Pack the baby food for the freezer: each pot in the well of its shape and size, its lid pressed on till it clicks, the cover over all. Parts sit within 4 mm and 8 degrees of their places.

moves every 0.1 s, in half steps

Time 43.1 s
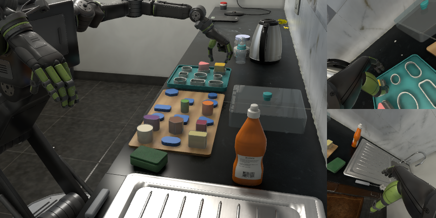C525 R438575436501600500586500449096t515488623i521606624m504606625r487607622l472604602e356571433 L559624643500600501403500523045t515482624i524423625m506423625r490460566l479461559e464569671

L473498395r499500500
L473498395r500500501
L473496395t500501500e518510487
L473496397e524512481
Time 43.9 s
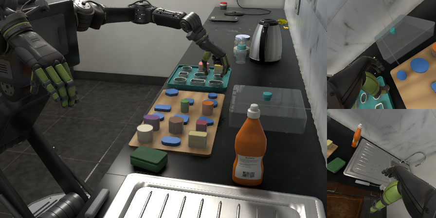C525 R438575436501600500586500449096t515488623i521606624m504606625r487607622l472604602e356570433 L548624598500600501403500523047t515484624i524422625m506422626r490460567l479461560e473575662

L473498397e541526450
L473496397
L473496397
L471498397
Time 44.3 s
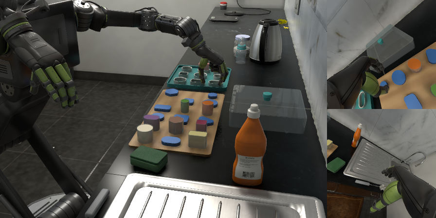C525 R438575436501600500586500449096t515488623i521606624m504606625r487607622l472604602e356571433 L544624579500600501403500523047t515484624i524422625m506422626r490460567l479461560e482581651

L471500397
L474500403
L478502418
L483504438
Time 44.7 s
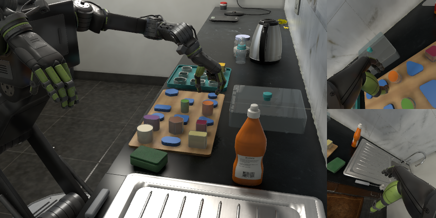C525 R438575436501600500586500449096t515488623i521606624m504606625r487607622l472604602e356571433 L538625556500600501403500523047t515484624i524422625m506422626r490460567l479461560e489586635

L488508457e513504462
L492510475
hold
L498502500
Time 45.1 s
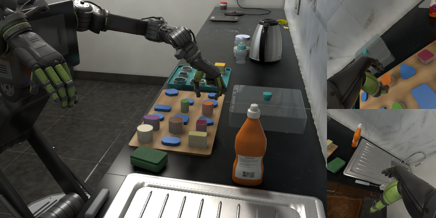C525 R438575436501600500586500449096t515488623i521606624m504606625r487607622l472604602e356570433 L537626551500600501403500523047t515484624i524422625m506422626r490460567l479461560e490587630

hold
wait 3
L501500504
hold
hold
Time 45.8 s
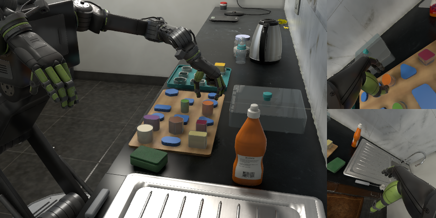C525 R438575436501600500586500449096t515488623i521606624m504606625r487607622l472604602e356570433 L537627552500600501403500524047t515484624i524422625m506422626r490460567l479461560e490587630

L498498502
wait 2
L498506502
L500518502500502500500
L500528502
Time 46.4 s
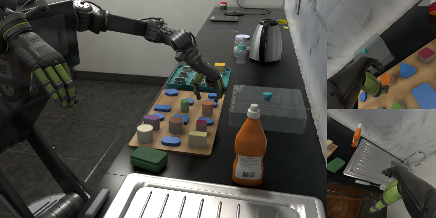C525 R438575436501600500586500449096t515488623i521606624m504606625r487607622l472604602e356570433 L538630552500600501403500524047t515484624i524422625m506422626r490460567l479461560e490588631

L498532502
L498526500
L498518500
hold
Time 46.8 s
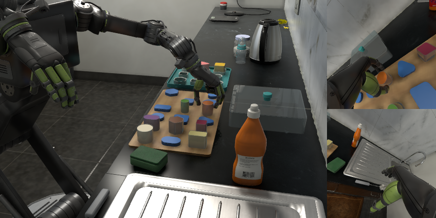C525 R438575436501600500586500449096t515488623i521606624m504606625r487607622l472604602e356570433 L537635552500600501403500524047t515484624i524422625m506422626r490460567l479461560e489590631

L498502502
Lt500496500i500503500m500504500
Lt500488500i500512500m500512500
Lt500496500i500502500m500502499r500500499
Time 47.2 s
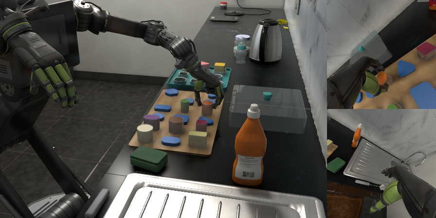C525 R438575436501600500586500449096t515488623i521606624m504606625r487607622l472604602e356570433 L537635552500600501403500524037t515479625i524429625m507427626r490460567l479461560e489591631

Lt501490498i499504499m500504498r500500497l500500498
Lt501482496i499505499m499508497l501500497
Lt501480495i499509498m499511497r500500497
L498496502t501480495i499510498m500513497r500500497l501499497
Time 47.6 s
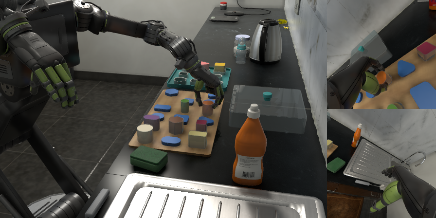C525 R438575436501600500586500449096t515488623i521606624m504606625r487607622l472604602e356570433 L537635552500600501403500524034t515477624i524429625m506427625r490460563l479461557e489591631

L498476502i499510498r500500497
L499450506r500500497l500500498
L496438533r500500497l500500498
L491442568
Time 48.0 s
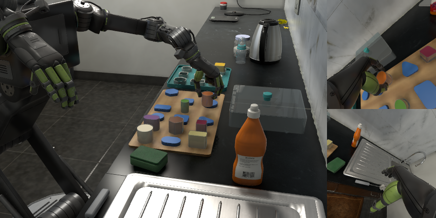C525 R438575436501600501586500449096t515488623i521606624m504606625r487607622l472604602e356570433 L537626556500600501403500524034t515477624i524429625m507427626r490460559l479460554e489588633

L489456594r500499497l500499498
L488468605
L489482609
L489490607r500499499l500499499
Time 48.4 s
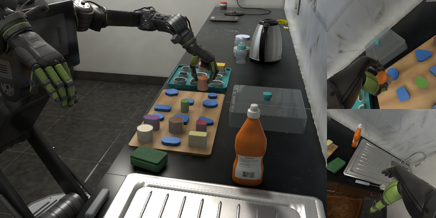C525 R438575436501600500586500449096t515488623i521606624m504606625r487607622l472604602e355570433 L535620579500600501403500524034t515477624i524429625m507427625r490459557l478459552e481581652

L487496607
L487496607
L487498609r499499499
L487498607
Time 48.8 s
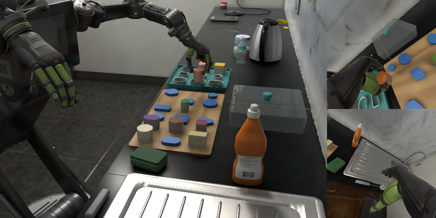C525 R438575436501600500586500449096t515488623i521606624m504606625r487607622l472604602e356571433 L532620602500600501403500524034t515477624i524429625m507427625r490458556l478459551e466571669

L487498607
L487498607e429446540
L487498609
L489496609
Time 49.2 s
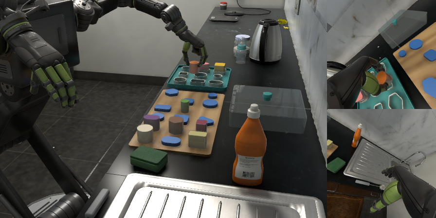C525 R438575436501600500586500449096t515488623i521606624m504606625r487607622l472604602e356570433 L530620625500600501403500524034t515477624i524429625m507427625r490458556l478459551e450559678

L487498609
L487498607
L487498607
L489498607e457484508
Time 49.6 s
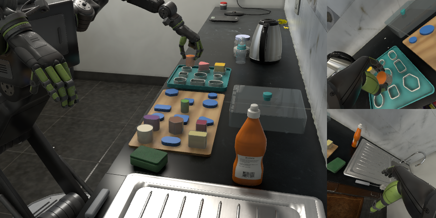C525 R438575436501600500586500449096t515488623i521606624m504606625r487607622l472604602e356570433 L527620645500600501403500524034t515477624i524429625m507427625r490458556l478459551e438550681

L489498607e459500510
L488500605
L490516584
L493536553502500500500
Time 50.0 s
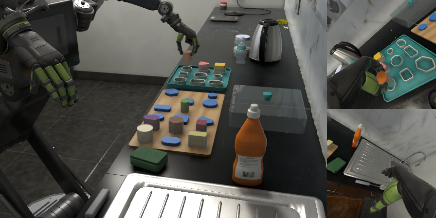C525 R437575437501600500586499449096t515488623i521606624m504606625r487607622l472604602e356570433 L525623668500600500403500524034t515477624i524429625m507427625r490458556l478459551e431551683

L496540527
L499534508
L500520498
hold
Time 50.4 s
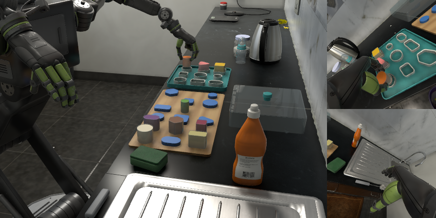C525 R438575437501600500586500449096t515488623i521606624m504606625r487607622l472604602e356571433 L525629670500600501403500524034t515477624i524429625m507427626r490458556l478459551e432553683

L498498498
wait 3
L500496498
L499496496t500480494r500499500
L499496496
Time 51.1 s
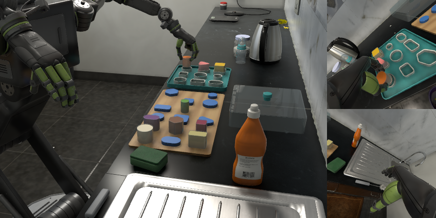C525 R438575437501600500586500449096t515488623i521606624m504606625r487607622l472604602e356570433 L525629670500600501403500524034t515477624i524429625m507427626r490457556l478459551e432553683

hold
hold
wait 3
L500500498
L498504498
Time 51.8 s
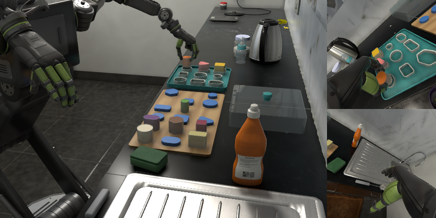C525 R438575437501600500586500449096t515488623i521606624m504606625r487607622l472604602e356570433 L525630670500600501403500524034t514477624i524429625m507427626r490457556l478459551e433553683

L498508500
L498508500
L500508500
L498510498
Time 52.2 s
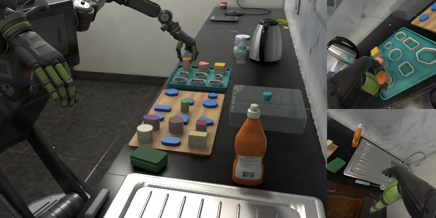C525 R438575437501600500586500449096t515488623i521606624m504606625r487607622l472604602e356571433 L525632670500600501403500524034t514477624i524429625m507427626r490457556l478459551e433553683

L498510498
L500508498
L500508498
L498510498
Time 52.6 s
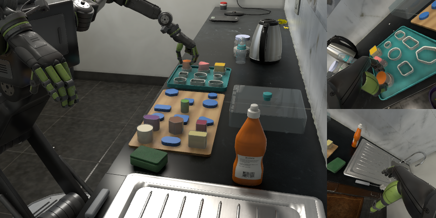C525 R438575437501600500586500449096t515488623i521606624m504606625r487607622l472604602e356571433 L525634670500600501403500524034t514477624i524429625m507427626r490457556l478459551e434554683

L498508500t501490498i499504499m500506498
Lt501500500i500501500m500501500
Lt500502500i500498500m500498500
Lt500503500i500496500m500496500
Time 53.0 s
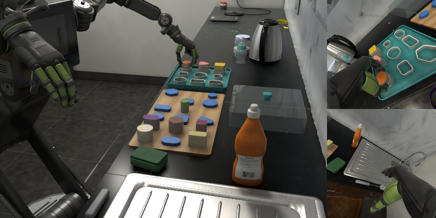C525 R438575437501600500586500449096t515488623i521606624m504606625r487607622l472604602e356571433 L525636670500600501403500524038t515480624i524428625m507425626r490457556l478459551e435554683

hold
hold
Lt500501500m500500499r500502502l500501502
Lt500501500i500499500m500501500r500501504l500501503
Lr500503505
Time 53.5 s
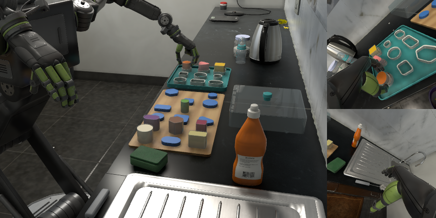C525 R438575437501600500586500449096t515488623i521606624m504606625r487607622l472604602e356570433 L525635670500600501403500524042t514481624i524425625m507423625r490459558l478459553e435554683

Lr500501506l501502503
Ll501502503
L500480498r500499503l501501503
L500452498r500500502
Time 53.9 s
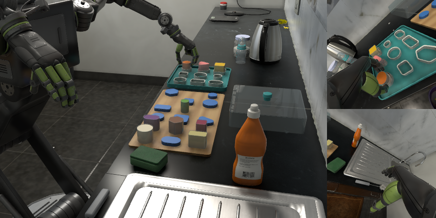C525 R438575437501600500586500449096t515488623i521606624m504606625r487607622l472604602e356571433 L525634670500600501403500524043t514482624i524424625m507424626r490460564l479461557e434554683

L497440478r500500502l500500502
L494452440
L494472410t501498500i500501500m500502499
L493488394t501491499i500504499m500505498r500500498l501499499
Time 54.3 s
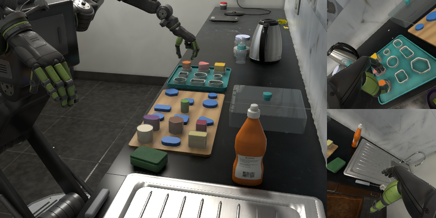C525 R437575437501600500586499449096t515488623i521606624m504606625r487607622l472604602e356570433 L524625659500600501403500524042t515482624i524424625m507424625r490460566l478461559e433549682

L493496392t501497500i500501500m500502499r500500499l501499501
L491500390t501490499i499505500m500505500r500500498l500499499e530516496
L491500392t500500501i500500501m500500501r500500501l500500501
L491498392t500492499i500504500m500504500r500500499l500500499
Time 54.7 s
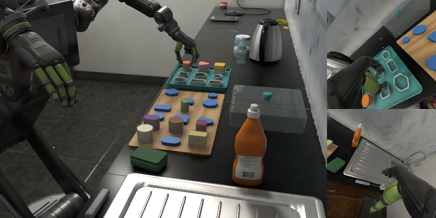C525 R438575436501600500586500449096t515488623i521606624m504606625r487607622l472604602e356571433 L522625639500600501403500524030t516474623i523428625m507429625r490460565l479460558e439551681

L491498392t499506501i500499500m500498501r500500501l500500501
L493498390i500499500r500500501l500500501
L493498392
L491498392m500499500
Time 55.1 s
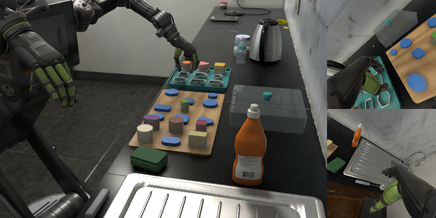C525 R438575436501600500586500449096t515488623i521606624m504606625r487607622l472604602e356571433 L521624616500600501403500524035t515478624i523428625m507428626r490460566l478461559e452559678

L491498390
L491498390
L491498392
L491498392
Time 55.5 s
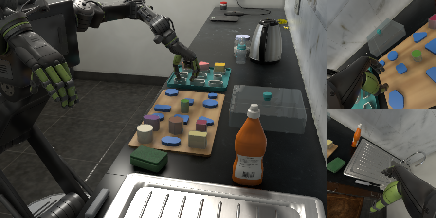C525 R438575436501600500586500449096t515488623i521606624m504606625r487607622l472604602e356571433 L519624589500600501403500524037t515479625i523428625m507427625r490460566l478461560e468573667

L491500392e575552415
L491500394
L490500402
L490502417
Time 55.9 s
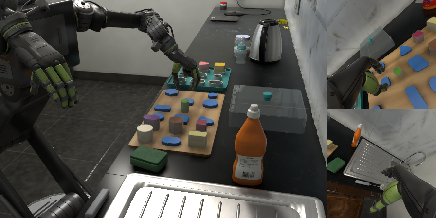C525 R438575436501600500586500449096t515488623i521606624m504606625r487607622l472604602e356571433 L518625567500600501403500524037t515479625i523428625m507427625r490460566l478461560e483583648

L493506438
L496510460
L497510478
hold
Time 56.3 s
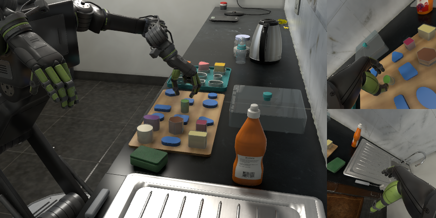C525 R438575436501600500586500449096t515488623i521606624m504606625r487607622l472604602e356571433 L517627557500600501403500524037t515479625i523428625m507427625r490460566l478461560e487587638

hold
hold
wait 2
L499500504
hold
